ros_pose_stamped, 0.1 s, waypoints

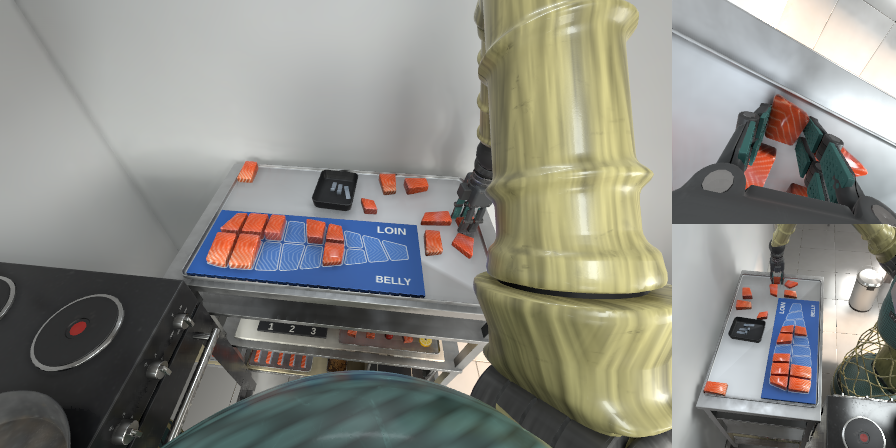R 513 -607 27, 1 -1 -100, -94 33 -1, 44. Base. Head -23 46. Camera 125 -32 616, 64 -27 -72, -39 -92 0
pose: {position: {x: 0.5133, y: -0.6066, z: 0.0266}, orientation: {x: -0.579, y: 0.816, z: -0.005, w: 0.002}}
gripper: {position: 0.0440}
base: {forward: 0.0000, left: 0.0000, turn_left: 0.000}
head: {pan: -0.398, tilt: 0.806}

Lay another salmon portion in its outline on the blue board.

pose: {position: {x: 0.5134, y: -0.6026, z: 0.0617}, orientation: {x: -0.579, y: 0.816, z: -0.003, w: 0.001}}
gripper: {position: 0.0381}
base: {forward: 0.0001, left: 0.0000, turn_left: 0.000}
head: {pan: -0.416, tilt: 0.803}
